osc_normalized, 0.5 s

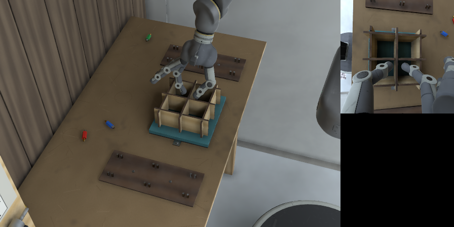R 568 -46 963, 7 39 -92, 99 5 10, 22, tips 0 -24 176, 30 119 162, 0 21 178, -30 121 160. Base. Camera 130 965 2083, 30 -59 -74, -91 -42 -3

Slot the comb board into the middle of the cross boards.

[0.001, 0.000, 0.521, 0.000, 0.000, 0.000, 0.21, 0.000, -0.120, 0.000, 0.000, 0.013, -0.011, 0.000, 0.122, -0.001, 0.000, -0.013, 0.011, 0.000, 0.000, 0.000]
